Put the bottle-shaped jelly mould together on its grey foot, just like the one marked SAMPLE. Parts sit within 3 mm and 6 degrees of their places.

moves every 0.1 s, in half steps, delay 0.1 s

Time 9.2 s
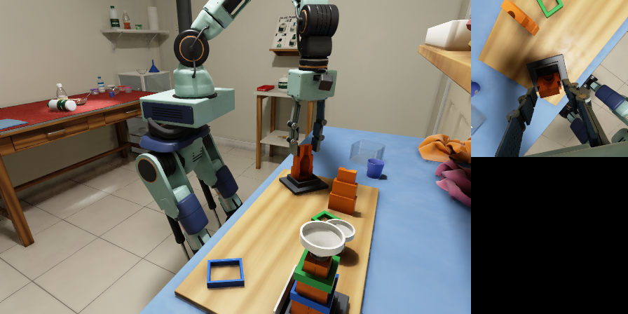C523 R545559413500600501406500467054e529438483

R523456455498548501500e523522496
R532470434498558501500e540540478
R537486422499562498504e546552459
R540498416499566498500
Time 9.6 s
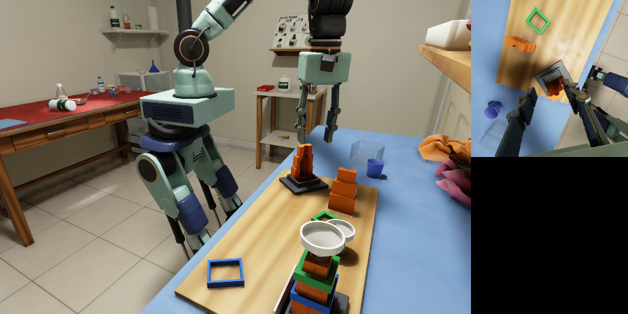C523 R550550405500600501400500499054e533442481

R539504419497564499500
R534510429497556499500
R527514442497546499500
R521518459497530499500
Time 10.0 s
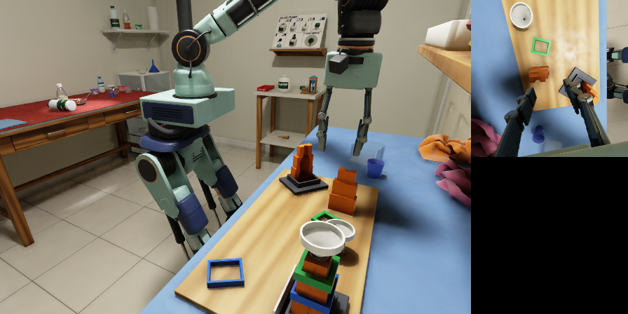C523 R558550387499600501410499544058e542455469

R512518477499512498500
R504510491499504498500
hold
R501500502
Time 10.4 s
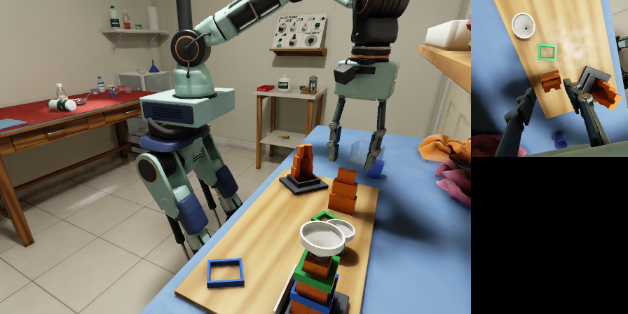C523 R561554381499600501418499557058e544460463

hold
R500502500
R497514502
R495526503
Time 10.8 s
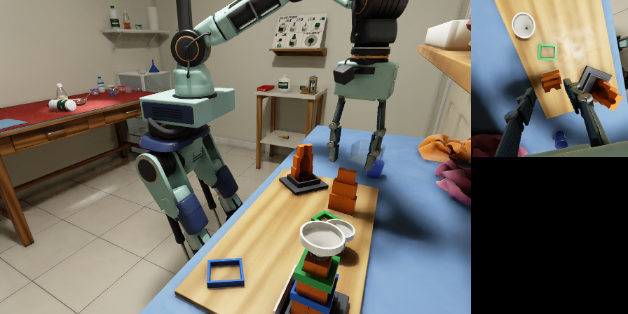C523 R561554381500600500418500557058e544460464

R497534502500498500500e510518501
R498536501
R500528500
R497518499
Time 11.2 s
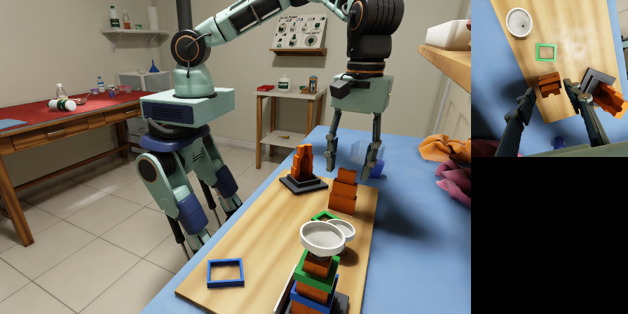C523 R560561382500600500417500556058e545463464

R498510501
R500504500
hold
R500500500500500500460
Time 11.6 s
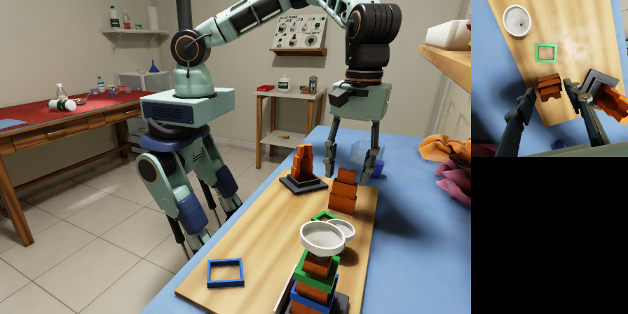C523 R560563382500600500417500556058e546464463

R500500500500500500460
R500500500500500500460
R500500500500500500460
R500500500500500500464
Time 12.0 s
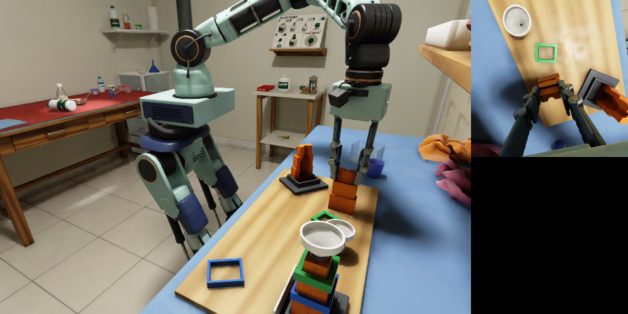C523 R560563382500600500417500556036e546464463

hold
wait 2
R499484503500496500500
R496466509500490500500
R488460527500472500500
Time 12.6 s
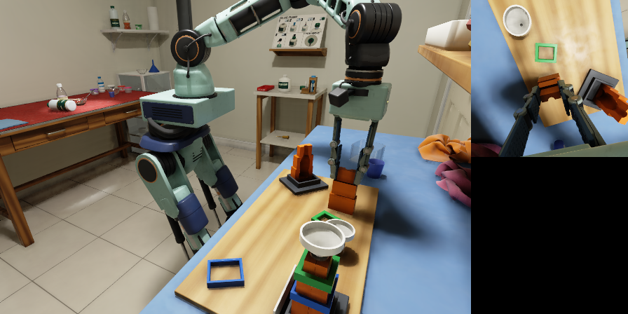C523 R560562382500600500417500555035e545463463

R479462544500454500500
R473470554501442502500e476450548
R472480557501440502500
R473490558501438502500
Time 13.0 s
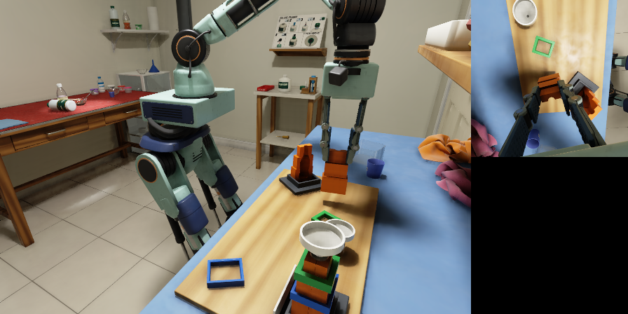C523 R556554390501600499404501527035e541453471

R472494557501440502500
R475498550501446502500
R481502540501456502500e476472523
R486510528501468502500
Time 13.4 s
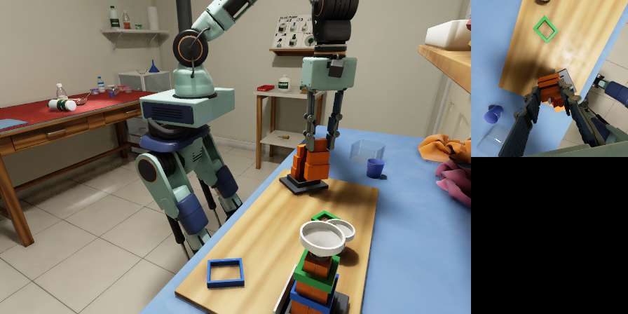C523 R550553402501600499402500482035e533442479

R491514517501482502500
R498508508500490500500
R499502503
R500500500500500500500
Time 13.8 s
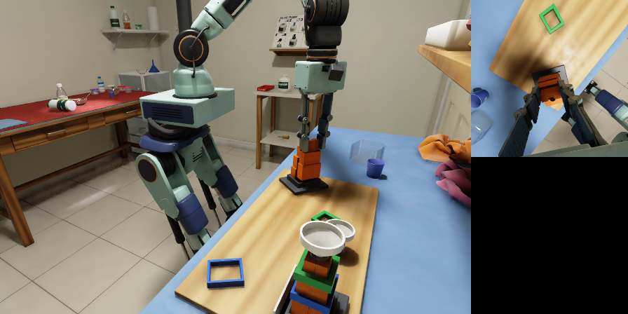C523 R548555407500600499406500465035e530440481

hold
hold
hold
R499500503
R498502505
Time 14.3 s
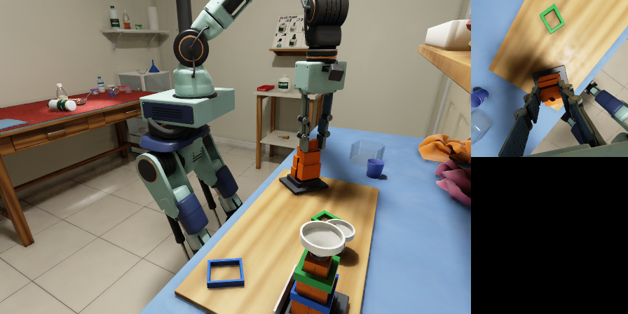C523 R548555407500600499406500465035e530440481

R497502506
R498502508
R497504506
R497508504
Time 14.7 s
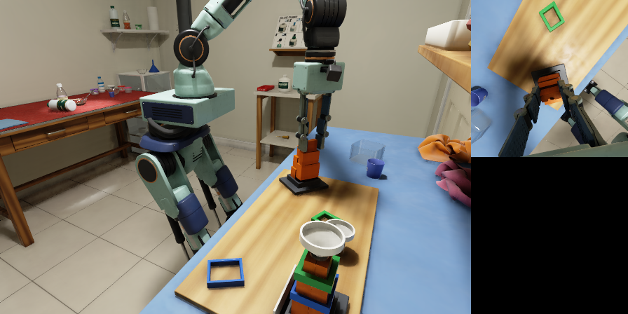C523 R547555408500600499406500465035e530439482

R500510500
R500510500
R500510500
R500510500
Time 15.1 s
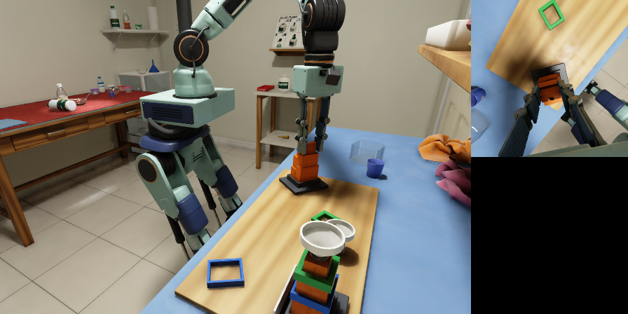C523 R547557409500600499406500465035e531440481

R500510500
R500510500
R500508500
hold
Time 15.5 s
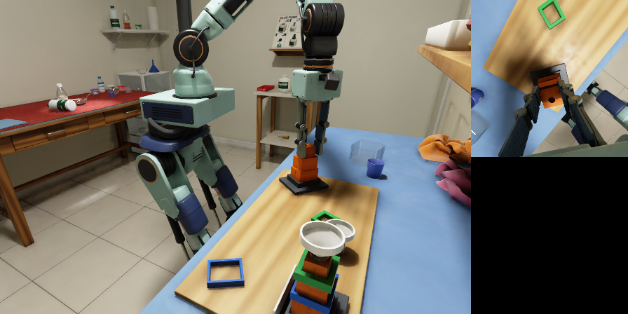C523 R547560409500600499406500466035e531441481

hold
R500502500500500500518
hold
hold
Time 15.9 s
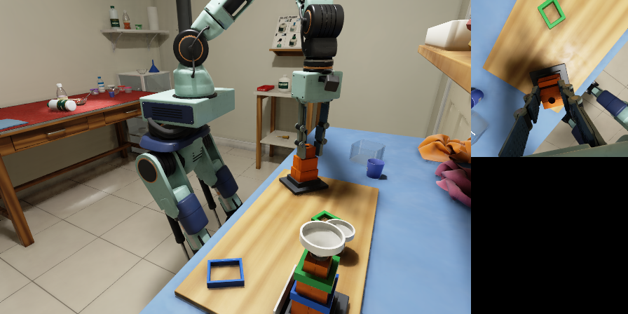C523 R547560409500600499406500465038e532441480

hold
hold
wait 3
R500480500
R498460497
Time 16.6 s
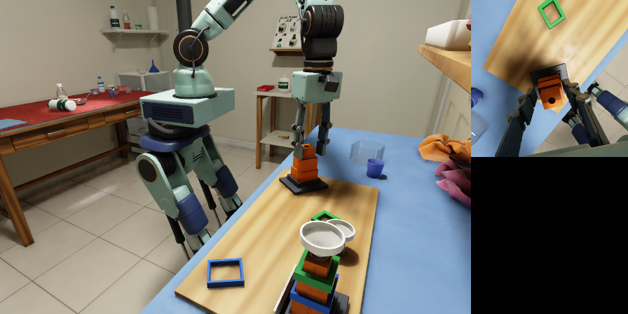C523 R547560409500600499406500466054e532441480

R490444485500502500500e482482508
R477442471500504500500e485484497
R464458451500506500500e490490474
R451482433501508502500e500502450
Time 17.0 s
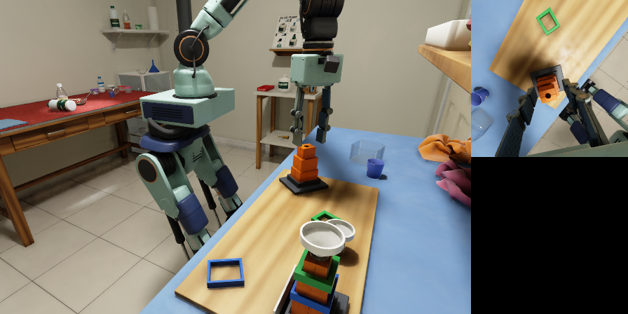C523 R544549405501600499406500467054e528437481

R447508424501508502500e509516433
R444524424500508500506e512524427
R440530421500510500500e512528422
R443532422500510500513e508532420
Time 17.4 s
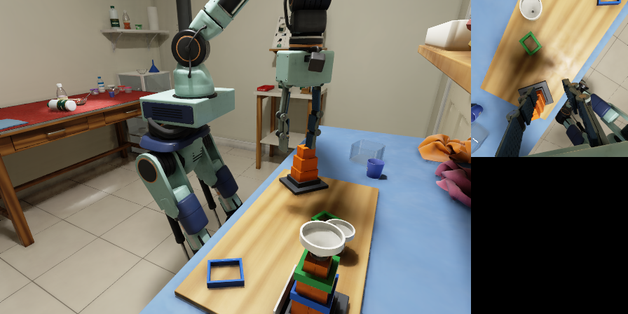C523 R533550389500600499404500473054e529439468

R443534422500510500500e504534420
R444534424498508501508e498536421
R443534422497508499500e493538422
R443534422497508499507
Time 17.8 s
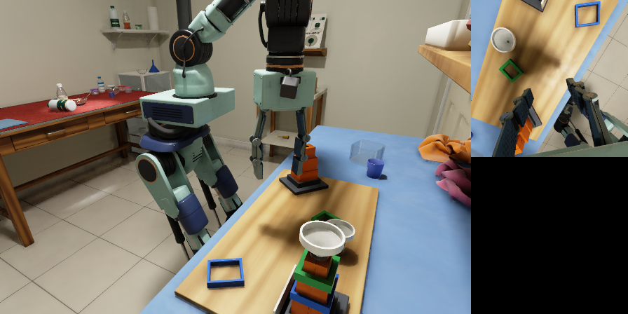C523 R521557372500600500402500480072e530447449

R443534422498510501500
R443534422498510501500
R445534421499510498500
R447534424499508498500e471552427
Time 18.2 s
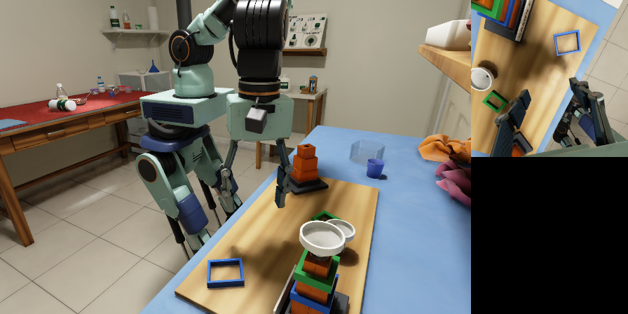C523 R508565354500600500401500487079e526457431

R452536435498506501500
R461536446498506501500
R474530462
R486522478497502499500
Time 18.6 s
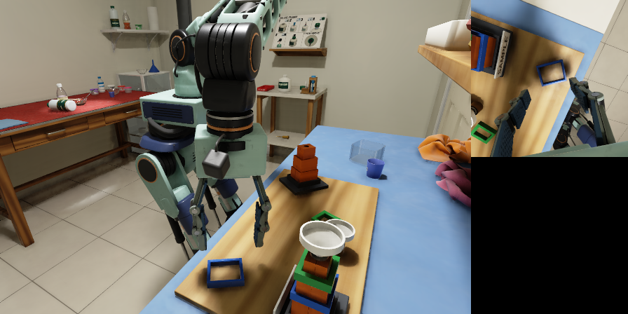C523 R498572340500600501400500492079e519468417

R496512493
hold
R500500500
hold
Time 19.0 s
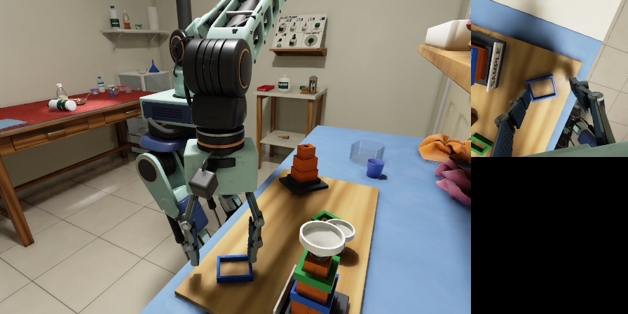C523 R496576337500600500400500493079e518471414

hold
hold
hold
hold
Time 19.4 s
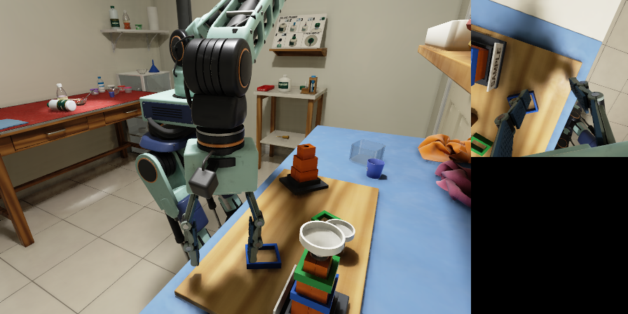C523 R496576337500600500400500493079e518470414

R516500507500502500500
R531500515500504500500
R549500523500504500500
R561500528500504500500
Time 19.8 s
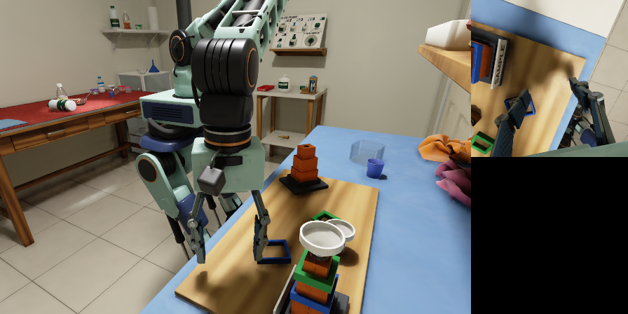C523 R499576338500600500400500495079e520470416

R564500529500504500500
R557500525500504500500e534504532
R540500519500504500500e525504525
R526502513
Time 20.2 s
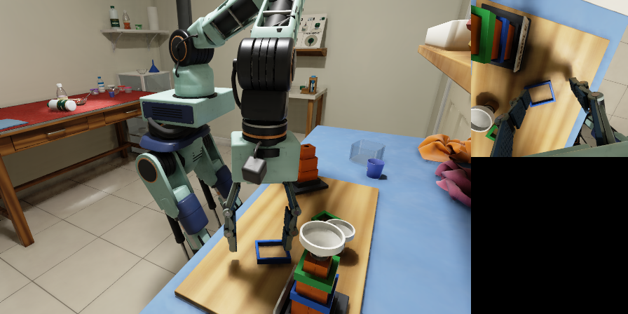C523 R512576345500600500400500498079e527469423

R513500507500502500500
hold
hold
hold
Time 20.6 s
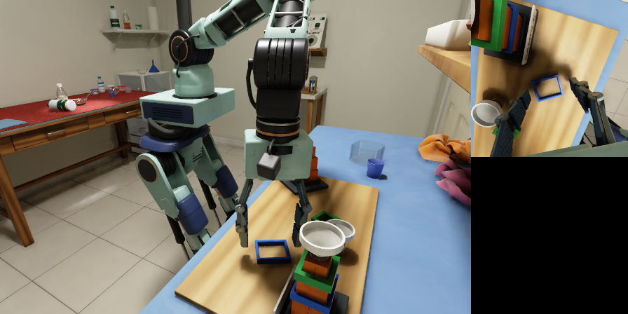C523 R516576347500600500400500500079e529469426

R505514504500498500500
R508528507
R507532505
R504526503
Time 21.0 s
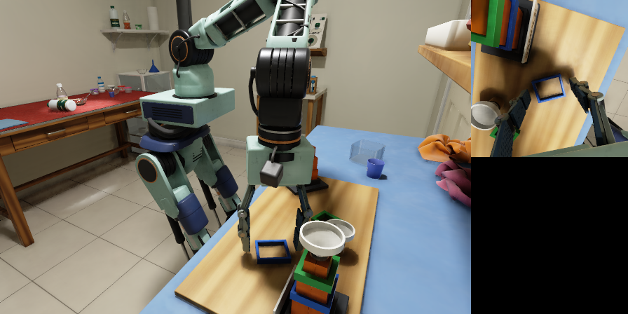C523 R517580347500600500400500499079e529470425

hold
R500502500
R500500500
R500500500500500500460
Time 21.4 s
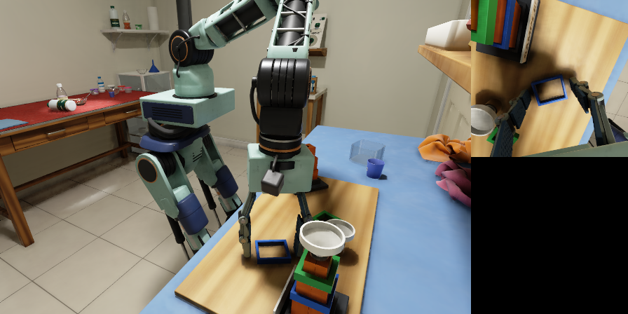C523 R517582347500600500400500499079e530472425

R500500500500500500460
R500500500500500500460
R500500500500500500460
R500500500500500500460
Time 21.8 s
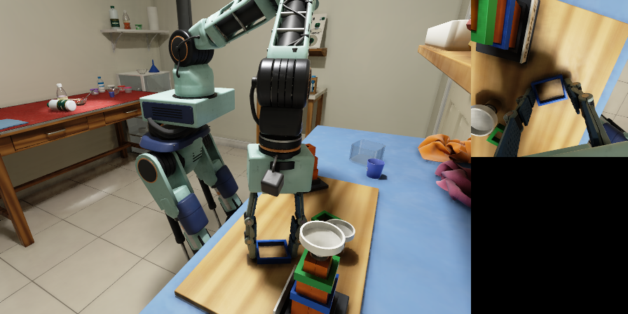C523 R517582347500600500400500499058e530472425

R500500500500500500490
R500500500500500500490
R500500500500500500490
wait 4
R500480500
R502460503
